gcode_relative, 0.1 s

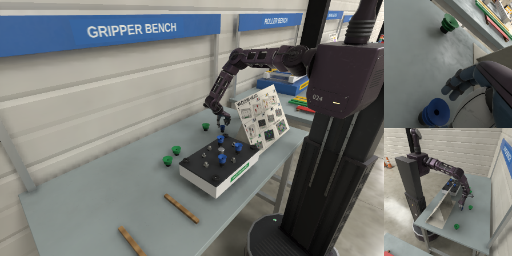R 113 -547 50, 0 0 -100, -100 -1 0, 43, tips 13 12 104, 20 67 105, 5 68 105, -8 34 55, -18 33 50. Base. Camera 847 323 635, -45 -76 -47, -85 52 -3

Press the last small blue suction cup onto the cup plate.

G91 G1 X-0.3 Y0.3 Z-5.9 A0.0 B0.0 C0.0 S35.3
M100 (thumb) 0.0 1.2 0.0
M100 (index) 0.0 -2.2 0.0
M100 (middle) 0.0 -1.9 0.0
